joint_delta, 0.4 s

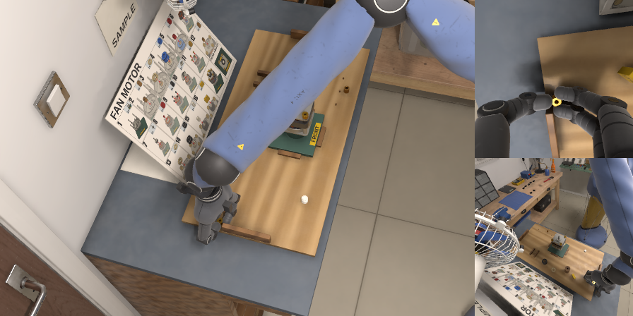R joints -49 140 16 88 -47 31 -90, 812 -574 22, 0 0 -100, -77 -64 0, 2, tips 0 -14 159, 15 10 160, -15 10 161. Torso joints 573. Base. Camera 863 11 1330, -11 -49 -87, -92 37 -10

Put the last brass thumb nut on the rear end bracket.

R554474510517437507442498t500502499i500498499m500497499 B500500500
